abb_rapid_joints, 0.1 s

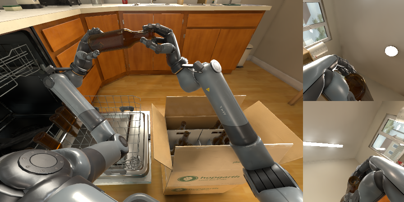R joints 54 10 -28 94 142 -18 -14, 503 221 904, -43 85 31, 78 18 60, 20, tips 17 24 124, 25 61 125, 6 62 124, -14 42 56. L joints 36 4 69 114 106 -86 33, 461 398 870, 5 -92 40, -74 -30 -60, 65, tips 17 -6 123, 27 -88 125, 6 -87 125, -13 -40 66. Torso joints 233. Base. Head 24 42. Camera 127 34 994, 68 30 -67, 41 -91 0
T_ROB_R: MoveAbsJ [53.6,10.0,-28.3,93.8,141.6,-18.5,-14.2], vmax, fine, tool0;
T_ROB_R: g_MoveTo 20.3;
T_ROB_R: Set_thumb [17.3,24.5,123.6];
T_ROB_R: Set_index [24.7,60.7,124.8];
T_ROB_R: Set_middle [5.6,61.8,124.2];
T_ROB_R: Set_ring [-13.5,42.4,55.9];
T_ROB_L: MoveAbsJ [36.4,4.5,68.5,114.4,106.0,-86.0,33.2], vmax, fine, tool0;
T_ROB_L: g_MoveTo 65.3;
T_ROB_L: Set_thumb [16.7,-5.6,123.4];
T_ROB_L: Set_index [27.3,-87.7,125.0];
T_ROB_L: Set_middle [5.6,-87.1,124.7];
T_ROB_L: Set_ring [-13.1,-40.2,66.4];
Set_torso [232.6];
Set_base [0.0,0.0,0.0];
Set_head [24.0,41.9];

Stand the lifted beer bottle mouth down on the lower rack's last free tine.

T_ROB_R: MoveAbsJ [53.3,9.7,-28.1,93.8,141.6,-18.5,-14.4], vmax, fine, tool0;
T_ROB_R: g_MoveTo 5.6;
T_ROB_R: Set_thumb [19.9,57.5,111.6];
T_ROB_R: Set_index [23.7,44.8,118.6];
T_ROB_R: Set_middle [5.6,44.8,116.4];
T_ROB_R: Set_ring [-13.4,42.1,56.1];
T_ROB_L: MoveAbsJ [36.4,4.4,68.4,114.8,105.9,-85.9,33.3], vmax, fine, tool0;
T_ROB_L: g_MoveTo 50.7;
T_ROB_L: Set_thumb [17.1,-13.2,123.4];
T_ROB_L: Set_index [27.3,-84.3,125.0];
T_ROB_L: Set_middle [5.6,-83.3,124.2];
T_ROB_L: Set_ring [-13.1,-40.2,65.5];
Set_head [23.9,42.1];
